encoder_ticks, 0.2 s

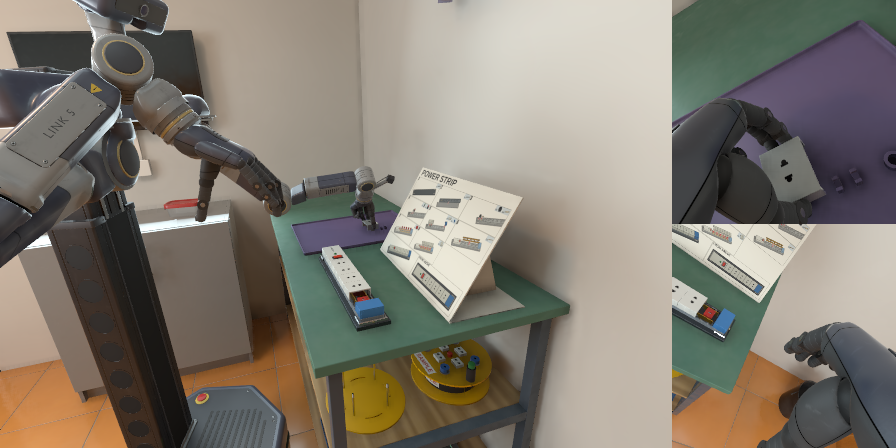R joints 85 81 -42 134 94 -100 35, 322 -260 313, 0 0 -100, 98 17 0, 96, tips 15 -12 123, 21 106 124, 4 106 125, -13 107 122, -28 104 102. L joints 24 49 -24 48 -20 -91 104, 595 450 30, 20 6 -98, 29 -96 0, 50, tips 16 -13 124, 24 -79 125, 6 -79 125, -10 -40 64, -21 -39 58. Torso joints 560. Base. Camera 484 -765 454, -2 95 -33, 100 0 -6
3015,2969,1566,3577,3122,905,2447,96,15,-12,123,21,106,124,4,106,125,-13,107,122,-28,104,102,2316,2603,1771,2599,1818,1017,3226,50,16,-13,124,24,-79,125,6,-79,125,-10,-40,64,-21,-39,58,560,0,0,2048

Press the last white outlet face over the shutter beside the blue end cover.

3015,2969,1566,3577,3122,905,2447,96,15,-12,123,21,106,124,4,106,125,-13,107,122,-28,104,102,2317,2603,1771,2612,1818,1007,3218,35,19,-55,112,22,-57,121,6,-59,119,-10,-40,61,-20,-39,56,560,0,0,2048
